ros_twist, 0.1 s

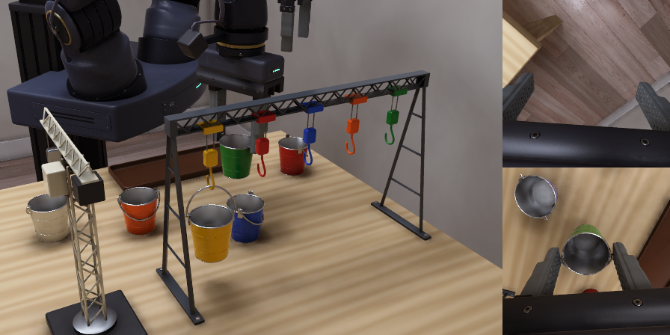R 470 -458 109, -1 -2 -100, -96 28 1, 56. L 442 -63 157, 0 0 -100, 0 100 0, 110. Camera 724 -1144 426, -29 85 -44, 94 33 2

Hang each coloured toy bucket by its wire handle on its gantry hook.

right_twist: {linear: {x: 0.065, y: 0.024, z: 0.029}, angular: {x: 0.23, y: -0.06, z: -0.63}}
right_gripper: {position: 0.053}
left_twist: {linear: {x: 0.000, y: 0.000, z: 0.000}, angular: {x: 0.00, y: 0.00, z: 0.00}}
left_gripper: {position: 0.110}
